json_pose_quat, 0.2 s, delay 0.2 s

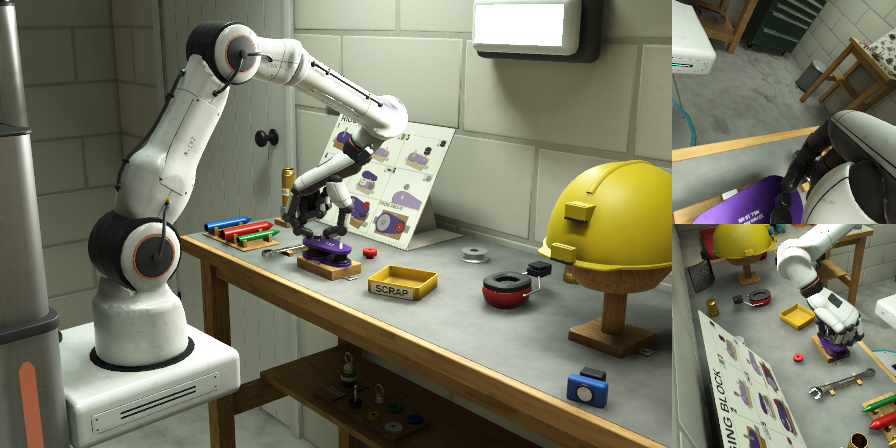R 540 106 60, 0 0 -100, -59 81 0, 9, tips 24 45 154, 25 87 157, 9 64 90, -15 60 80, -32 60 73. Base. Camera -511 -1127 533, 64 72 -26, 74 -67 -1
{"arm": {"position": [0.540, 0.106, 0.060], "rotation": [0.001, 0.308, -0.951, 0.000], "gripper": 0.009, "thumb": [0.024, 0.045, 0.154], "index": [0.025, 0.087, 0.157], "middle": [0.009, 0.064, 0.090], "ring": [-0.015, 0.060, 0.080], "little": [-0.032, 0.060, 0.073]}, "base": [0.000, 0.000, 0.000]}

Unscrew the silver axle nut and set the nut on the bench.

{"arm": {"position": [0.539, 0.107, 0.060], "rotation": [0.002, 0.295, -0.955, 0.000], "gripper": 0.013, "thumb": [0.024, 0.042, 0.155], "index": [0.024, 0.091, 0.157], "middle": [0.009, 0.062, 0.105], "ring": [-0.015, 0.058, 0.088], "little": [-0.031, 0.057, 0.081]}}
